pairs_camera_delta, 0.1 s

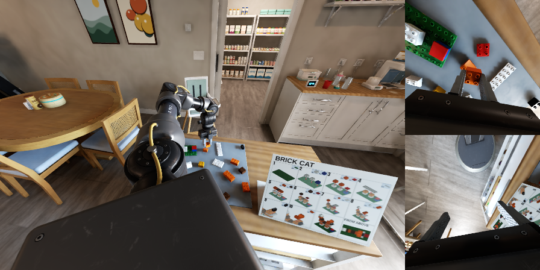R 340 302 137, 0 78 63, -39 -58 72, 110. L 32 61 917, 0 78 63, 92 -25 30, 31. Base. Head 67 39. Camera 691, 0 -78 -63

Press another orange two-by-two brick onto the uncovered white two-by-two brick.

R: position x=+0 y=+0 z=+0 | L: position x=-57 y=-3 z=-6 rotation rx=+0.1 ry=+5.9 rz=+5.4 grip=-31 | base forward=+0 left=+0 turn_left=+0.0
